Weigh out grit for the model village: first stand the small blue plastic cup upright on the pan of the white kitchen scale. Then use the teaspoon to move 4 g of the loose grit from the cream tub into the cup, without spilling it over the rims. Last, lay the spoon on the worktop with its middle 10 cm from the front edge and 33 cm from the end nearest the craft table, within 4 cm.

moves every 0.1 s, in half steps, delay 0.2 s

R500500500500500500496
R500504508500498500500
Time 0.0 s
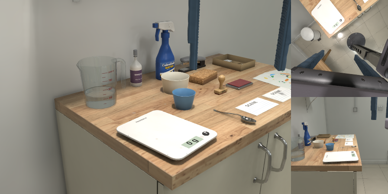C522 R538538375501600501600499491128e612452378

R498508522502496501494
R495516544502492501500
R494524571502486501497
R493530590504484501500
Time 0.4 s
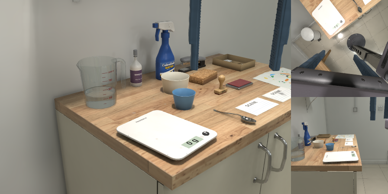C522 R537540379500600501600500494121e612452378

R492532598506482502496
R492534600506480502500
R492534600506480502497
R491534602506482502500
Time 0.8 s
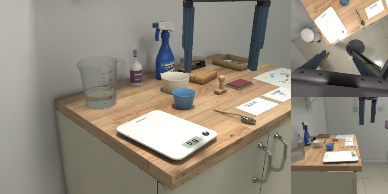C522 R536546398500600504600500507114e610454384

R491532602506482502496
R492532600505480504500
R492534600505480504497
R492534600506482502500
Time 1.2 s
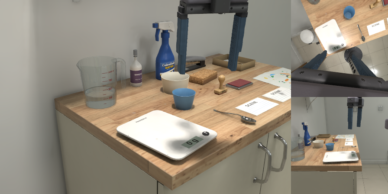C522 R534554420498600506598501521107e605458392

R492534600506482502496
R492534600506482502500
R492532600508480502500
R490534599508480502500
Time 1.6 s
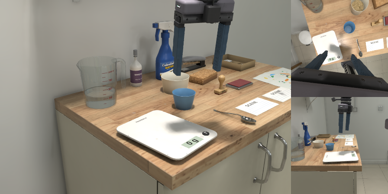C522 R532561442495600509594501535100e601465402

R490534597506482502500
R490538591506482502500
R492542579505482504500
R493546567505484504500
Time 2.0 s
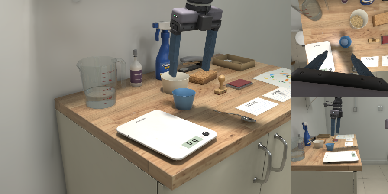C522 R530569463493599512588501548100e597476412

R494546557506486502500
R496540543504490501500
R497526526502494501500
R498512514502496501500
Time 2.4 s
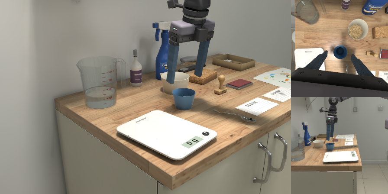C522 R529577475490599513582500558100e594488421

R500504506
hold
hold
hold
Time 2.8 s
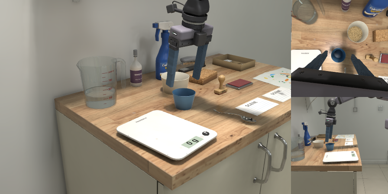C522 R529581479490599514580500560100e594493423

R499506496
R500514494
R500524492
R502534492
R502538494
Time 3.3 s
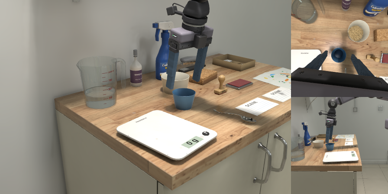C522 R529583479489598514580500560100e594493423

R501538498
R500530500
R500522500
R500510500
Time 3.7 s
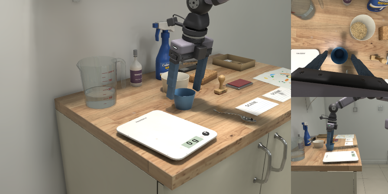C522 R529591477490599514580500560100e593495423

hold
hold
R500500500500500500467
hold
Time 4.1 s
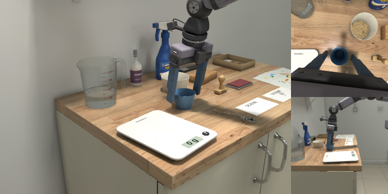C522 R529593477490598514580500560100e593497423

hold
hold
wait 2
R500488500
R500474500
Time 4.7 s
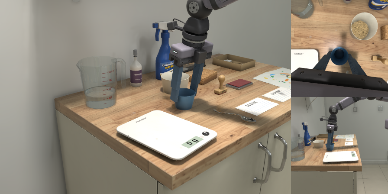C522 R529593477490598514580500560069e593497423

R496454493
R491440481
R481440459500496500500
R472452438500494500500
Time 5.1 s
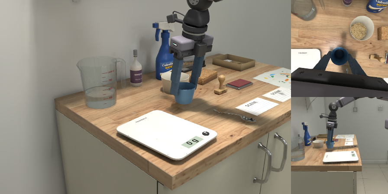C522 R528586476489598514580500560069e593493422

R465468421500494500500
R459486411500494500500
R457500406498494499500
R457508406498494499500
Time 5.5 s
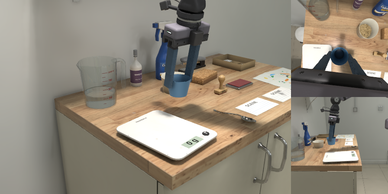C522 R523577465489598514578500563069e592485415

R457516410500494500500
R462522418500494500500
R470532433
R477538450
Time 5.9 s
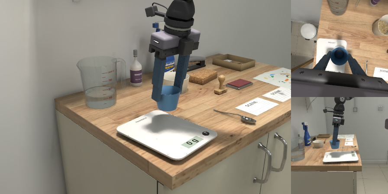C522 R513579442488598513574500567069e588483406

R484536468498498501500
R490530483
R496520493
R499510498
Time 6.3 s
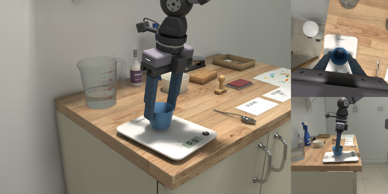C522 R508587433488599512573500568069e584487401

R500504500
hold
hold
R502500501502500501529
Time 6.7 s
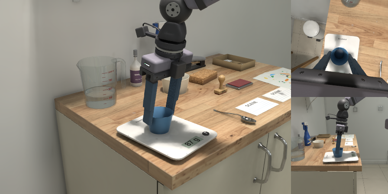C522 R508589432488599512573501568069e583489401

hold
R500500500500500500500
hold
hold
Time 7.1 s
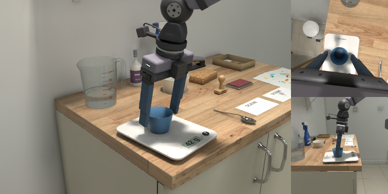C522 R508589432488598513573500568098e584488401

hold
R500484500
R502468501
R511452505499500498500
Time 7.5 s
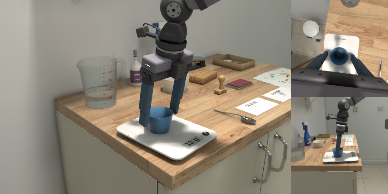C522 R508589432488598513573500568098e584489401

R525446514497500497500
R548458527497498497500
R572478538497498497484
R583494545
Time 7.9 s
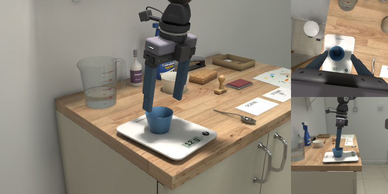C522 R511580433489599512573500568098e586483401

R586504548497500497473
R586516548497500495500
R584524548497498495481
R584530548
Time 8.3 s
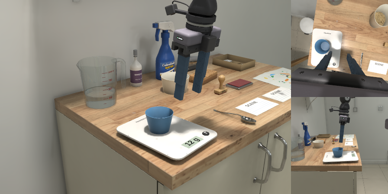C522 R530578444491599509572501569063e596472405

R584532548497500497494
R579534544497500495500
R570536539
R554544530499500498500
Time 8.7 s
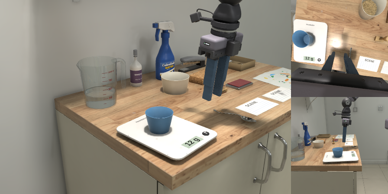C522 R546583453492599507572501570038e603469412

R539546522499500498500
R525538514
R514526508501500498497
R507512504501500498497
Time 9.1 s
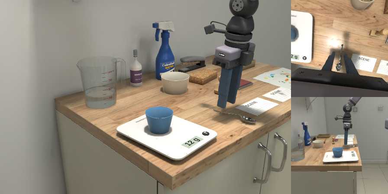C522 R558592460494600505572501570038e605471418

hold
hold
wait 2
R498506501500500500491
R495516503500500500486
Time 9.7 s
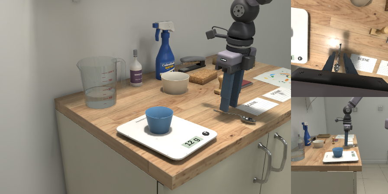C522 R560596461495600505572500570035e605473419

R495522503500502500500
R495522503
R498516501
R498510501
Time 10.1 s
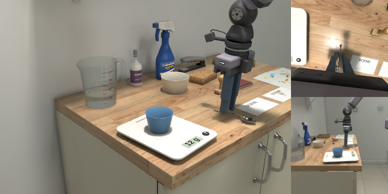C522 R559599461495600505572500569021e604475420

hold
R500502500
hold
hold
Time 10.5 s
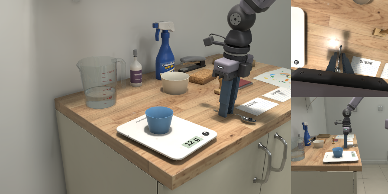C522 R559601462495600505572500569021e603477421

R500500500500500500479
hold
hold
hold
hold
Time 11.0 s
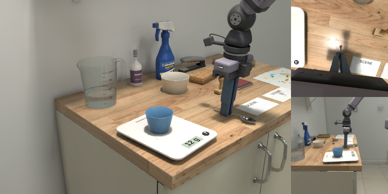C522 R559601462495600505572500569007e603476421

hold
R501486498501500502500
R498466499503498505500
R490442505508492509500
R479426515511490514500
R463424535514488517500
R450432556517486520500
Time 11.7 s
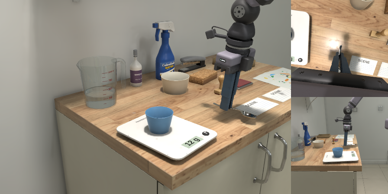C522 R558594462491599508570500571008e606471418

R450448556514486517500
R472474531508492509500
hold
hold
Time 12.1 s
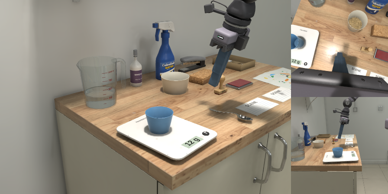C522 R549580472477596517563501578000e610466416

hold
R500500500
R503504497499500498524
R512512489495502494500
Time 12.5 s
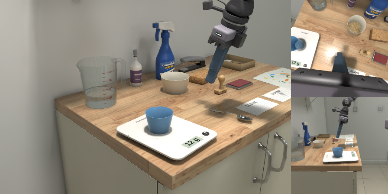C522 R548579473476595518562501578000e610466417

R521526477489506488533
R533542464483510480500
R534552462483510478500
R528556469487508482500
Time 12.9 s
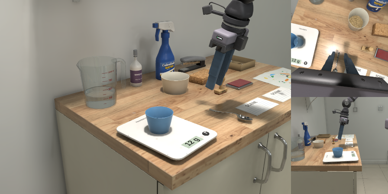C522 R551583469483598513564501576038e609467417

R518550480491504489500
R509536490495502494500
R502520499498502499497
R500508500500500500500
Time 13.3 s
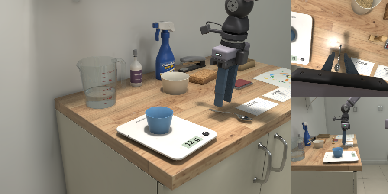C522 R557594463495600505568500573038e604474420

R500502500
hold
hold
hold
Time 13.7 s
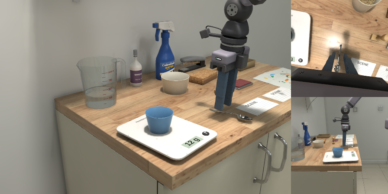C522 R557596463495600505568500573035e603475420

R500508500500500500490
R500516500500502500485
R499520502
R499522502
R500516500
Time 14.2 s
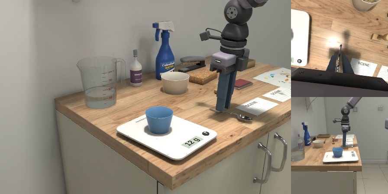C522 R557598463495600505569500572020e603476421

R500510500
hold
hold
hold
